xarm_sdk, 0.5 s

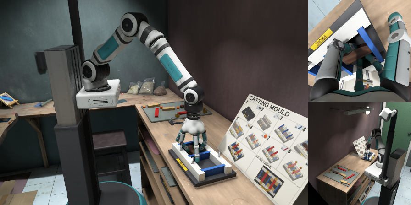R 514 -344 46, 0 0 -100, 97 26 0, 33, tips 0 -26 147, 95 -31 142, 14 19 146, -14 19 147, -95 -31 142. Base. Camera 295 -1234 584, 6 94 -33, 100 -7 -3
arm.set_servo_cartesian([514.3, -343.6, 46.5, 180.0, 0.1, 105.2])
arm.set_gripper_position(177)
arm.move_thumb(0.0, -26.0, 146.6)
arm.move_index(95.4, -31.0, 141.9)
arm.move_middle(14.2, 19.1, 146.5)
arm.move_ring(-14.1, 19.0, 146.6)
arm.move_little(-95.2, -30.7, 142.2)
base.move(0.0, 0.0, 0.0)

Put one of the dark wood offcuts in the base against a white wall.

arm.set_servo_cartesian([514.4, -343.7, 46.6, 179.9, 0.1, 105.2])
arm.set_gripper_position(195)
arm.move_thumb(0.0, -27.0, 146.6)
arm.move_index(95.1, -30.8, 142.0)
arm.move_middle(15.3, 20.4, 146.9)
arm.move_ring(-15.3, 20.4, 147.0)
arm.move_little(-95.7, -31.4, 141.5)
base.move(0.1, 0.0, 0.0)
